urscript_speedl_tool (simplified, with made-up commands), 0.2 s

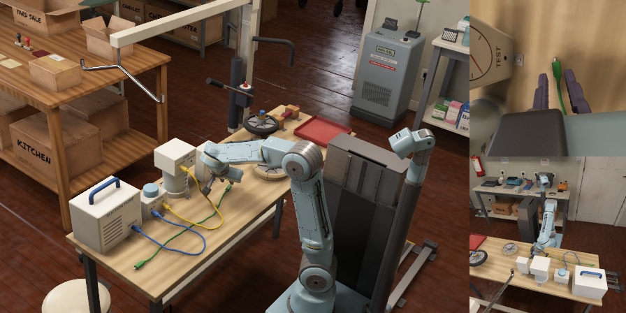R 25 1123 1586, 18 84 50, 94 0 -34, 24. Base. Camera 1174, 3 54 84, 100 -6 0

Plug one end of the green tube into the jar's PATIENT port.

speedl(in_tool([-0.006, -0.001, 0.003, -0.04, -0.03, 0.05]), a=5)
rq_move(169)
set_base([0.000, 0.000, 0.00])
